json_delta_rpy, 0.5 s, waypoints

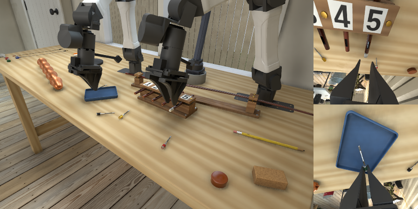R 361 -264 841, 24 -2 -97, 15 99 1, 7. L 362 68 876, 34 -1 -94, 21 98 7, 24. Camera 830 306 1152, -74 -46 -48, -53 85 0

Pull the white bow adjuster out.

{"right": {"position": {"x": 0.1, "y": 0.0, "z": -22.3}, "rotation": {"roll": 0.0, "pitch": 0.1, "yaw": 0.0}, "grip": 0.00}, "left": {"position": {"x": 1.8, "y": 1.2, "z": -25.6}, "rotation": {"roll": -3.5, "pitch": 1.5, "yaw": 3.4}}}
